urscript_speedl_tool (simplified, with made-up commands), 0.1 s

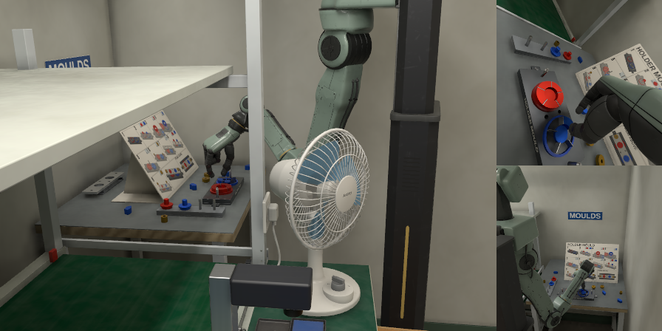R -124 506 1694, -12 98 17, -90 -3 -44, 14, tips 19 32 148, 21 75 149, 8 54 77, -13 51 68. Base. Camera 1371, -1 27 96, 100 3 0

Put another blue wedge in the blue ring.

speedl(in_tool([-0.108, 0.150, 0.027, -0.09, 0.40, -0.18]), a=5)
rq_move(220)
set_thumb([0.002, 0.016, 0.004])
set_index([0.000, 0.000, 0.000])
set_middle([0.000, 0.003, 0.011])
set_ring([0.000, -0.010, 0.021])
set_base([0.000, 0.000, 0.00])
